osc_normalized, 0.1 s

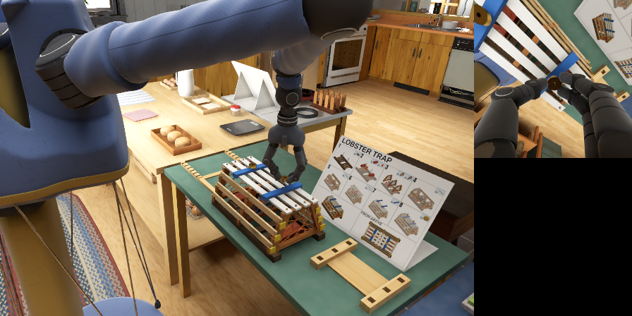R 632 -261 1006, 2 -1 -100, 78 -63 2, 18, tips 0 -21 176, 15 20 177, -15 19 177. Camera 95 -1127 1575, 35 82 -45, 92 -39 1

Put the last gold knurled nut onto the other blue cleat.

[0.002, -0.003, -0.009, 0.000, 0.000, 0.000, 0.95, 0.000, 0.000, 0.000, 0.000, 0.000, 0.000, 0.000, 0.000, 0.000]
